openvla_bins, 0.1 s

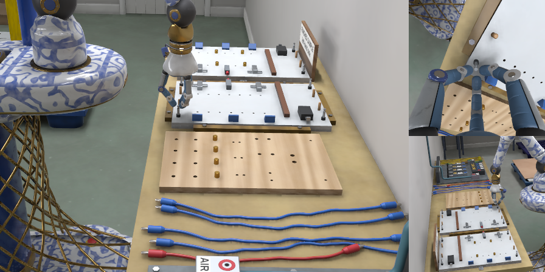R -67 -92 1496, -4 87 49, 100 3 2, 12, tips 0 -16 145, 13 6 144, -10 6 144. Base. Camera 681, 2 -88 -47

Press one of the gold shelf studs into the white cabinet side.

137 129 116 127 128 128 56 128 128 128 128 128 128 128 128 128 128 128 128
